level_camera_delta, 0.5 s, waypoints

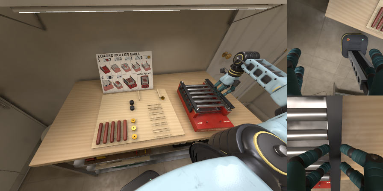R 490 427 442, 1 100 -1, 100 -1 7, 15, tips 19 -16 130, 19 16 131, -19 16 131, -19 -16 131. L -440 172 20, 0 100 0, 88 0 48, 112, tips 19 66 131, 19 -66 131, -19 -66 131, -19 66 131. Base. Head -28 46. Camera 559, 0 72 70, 100 0 0

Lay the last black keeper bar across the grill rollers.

R500516500500500500486t500512495i500479491m500478489r500522490 L500500500 B500500500
